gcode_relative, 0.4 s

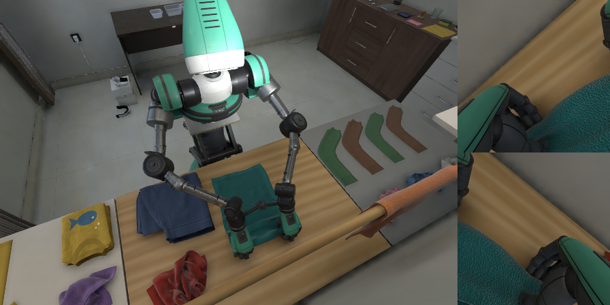R 651 -111 817, -7 1 -100, 100 -4 -7, 29, tips 15 18 125, 21 61 125, 4 63 125, -12 61 121, -28 59 109. L 664 59 818, -7 -1 -100, -100 5 7, 25, tips 15 -21 125, 21 -60 126, 4 -63 125, -13 -57 122, -28 -60 109. Base. Camera 831 -265 1738, -55 25 -80, 40 92 1

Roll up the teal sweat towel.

T1 G91 G1 X0.0 Y0.0 Z0.0 A0.0 B0.0 C0.0 S16.6
T1 M100 (thumb) -0.8 -1.0 -0.7
T1 M100 (index) 0.0 -5.5 0.2
T1 M100 (middle) 0.0 -6.3 0.2
T1 M100 (ring) 0.0 -6.4 0.1
T1 M100 (little) 0.8 -6.2 0.1
T2 G91 G1 X0.0 Y0.0 Z0.0 A0.0 B0.0 C0.0 S1.3
T2 M100 (thumb) -0.7 0.7 -0.6
T2 M100 (index) 0.1 7.7 -0.5
T2 M100 (middle) 0.0 7.0 -1.1
T2 M100 (ring) 0.0 5.4 -0.1
T2 M100 (little) -0.1 6.1 0.1
